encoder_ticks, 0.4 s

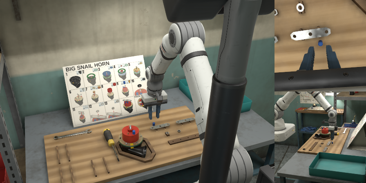R joints 3 41 97 0 41 0, 623 -30 933, 0 0 -100, 6 100 0, 25. Torso joints 565. Base. Camera -400 420 1704, 82 -29 -50, -34 -94 -1
2083,2520,3157,2051,2519,2052,25,565,0,0,2048

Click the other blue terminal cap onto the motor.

2082,2565,3157,2051,2473,2053,25,565,0,0,2048
